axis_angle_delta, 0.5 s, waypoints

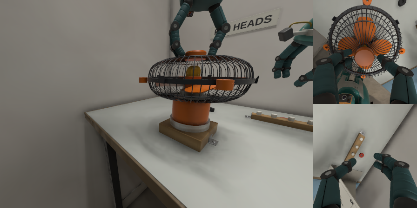R 607 -283 155, 38 -3 -92, 92 12 37, 41, tips 0 -29 146, 12 29 147, -12 29 146. L 477 4 215, -1 1 -100, 27 -96 -1, 59, tips 0 39 146, 12 -38 147, -12 -37 146. Base. Head 15 16. Camera 189 24 163, 93 25 -27, 26 -97 0

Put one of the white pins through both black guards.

right position: -1.6 -3.4 -3.1; rotation: 0.26 0.67 -0.70 16.2; gripper: 1.8; thumb: 0.0 1.1 -0.1; index: 0.0 -1.0 -0.1; middle: 0.0 -0.8 0.0
left position: -0.8 3.7 3.1; rotation: 0.23 -0.92 0.32 1.6; gripper: 5.9; thumb: 0.0 0.0 0.0; index: 0.0 0.1 0.1; middle: 0.0 0.0 0.0
base: 0.0 0.0 0.0
